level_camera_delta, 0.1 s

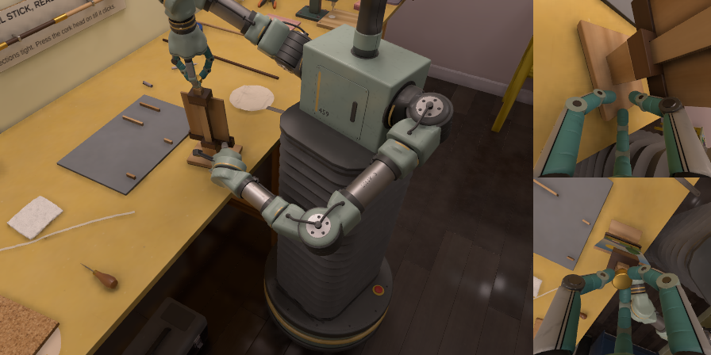R -183 594 941, 4 99 14, 89 3 -46, 23, tips 0 -20 146, 19 6 146, -13 13 146. L -126 883 942, -13 57 81, -8 -82 56, 23, tips 0 20 147, 17 -9 146, -17 -9 146. Base. Camera 921, 0 71 70, 100 0 0

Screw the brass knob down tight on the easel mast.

R500499500500502500499t500532480i460485469m530472471 L500505500500500500508t500500500i500491502m500490502 B500500500
